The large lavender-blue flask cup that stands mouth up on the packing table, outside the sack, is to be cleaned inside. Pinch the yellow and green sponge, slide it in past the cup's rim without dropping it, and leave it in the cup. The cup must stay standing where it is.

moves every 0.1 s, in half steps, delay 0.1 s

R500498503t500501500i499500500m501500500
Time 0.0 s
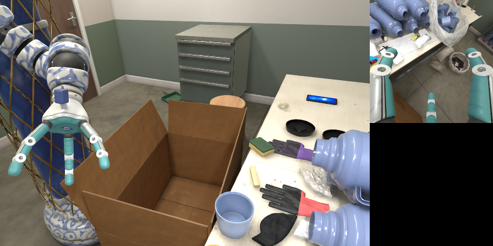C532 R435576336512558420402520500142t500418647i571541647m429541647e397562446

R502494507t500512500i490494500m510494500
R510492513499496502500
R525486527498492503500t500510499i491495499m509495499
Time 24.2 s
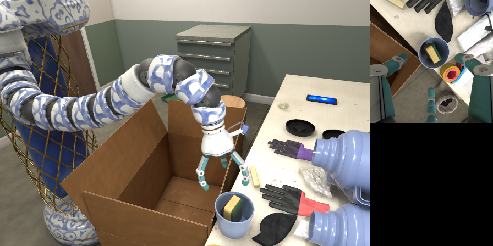C532 R519622374520597485487488402107t500438647i553531647m447531647e446573405

hold
hold
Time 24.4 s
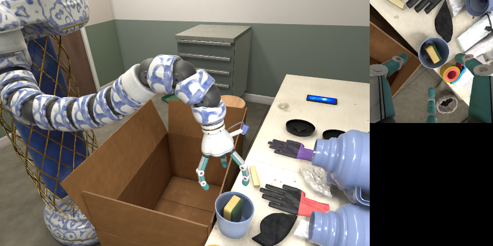C532 R519622374520597485487488402107t500438647i553531647m447531647e446573405

hold
hold
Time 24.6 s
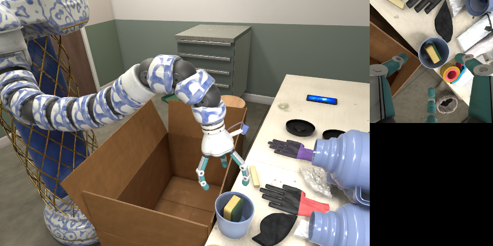C532 R519622374520597485487488402107t500438647i553531647m447531647e446573405

done
